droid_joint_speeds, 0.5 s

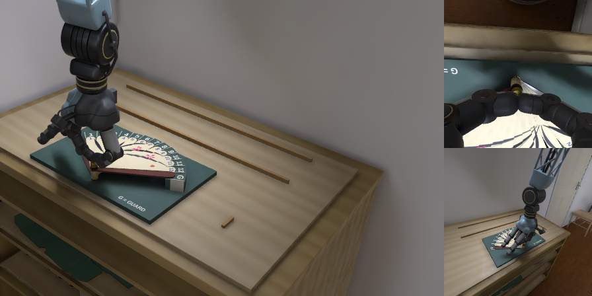R joints 20 38 14 132 -27 13 -75, 521 -41 851, -1 5 -100, -7 100 5, 0, tips 0 -11 155, 30 125 157, 0 8 158, -30 121 160. Torso joints 558. Camera -65 -796 1472, 69 49 -52, 61 -79 7

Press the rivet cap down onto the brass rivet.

[0.03, -0.03, 0.03, 0.00, 0.01, 0.03, -0.01, 0.90, 0.000, -0.020, -0.001, 0.000, 0.000, 0.000, 0.000, 0.022, -0.001, 0.000, 0.000, 0.000, 0.002]
